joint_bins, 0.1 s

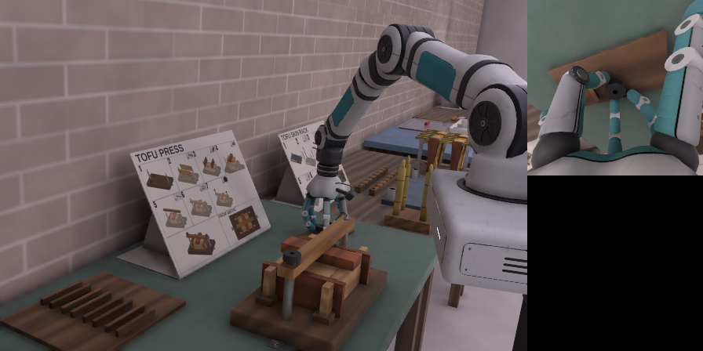R joints 61 69 64 0 46 -54, 384 -581 30, 0 0 -100, 99 -12 0, 39, tips 0 -27 147, 110 -35 132, 17 23 146, -16 22 147, -113 -36 129. Torso joints 777. Base. Camera 272 896 563, 19 -95 -26, -98 -21 7

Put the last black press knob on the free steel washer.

128 128 128 128 128 128 46 128 130 128 128 128 128 128 128 128 128 128 128 128 128 128 128 128 128 128
